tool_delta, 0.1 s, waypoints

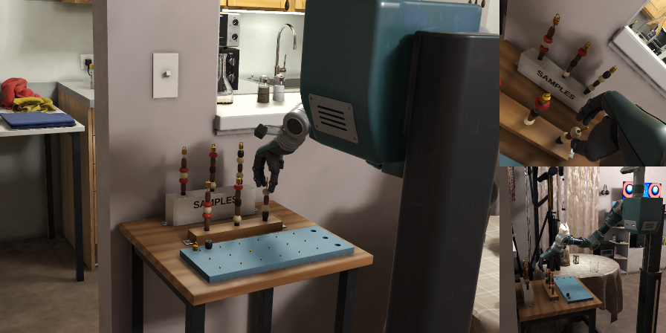R 64 449 1476, -3 100 4, -51 -5 86, 29, tips 15 24 125, 23 68 126, 7 69 126, -9 40 66, -21 39 59. Base. Camera 574, 1 26 96, 100 -5 0

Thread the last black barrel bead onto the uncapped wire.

R494495473500500500501t500499500i500500500m500500500r500500500l500500500 B500499500
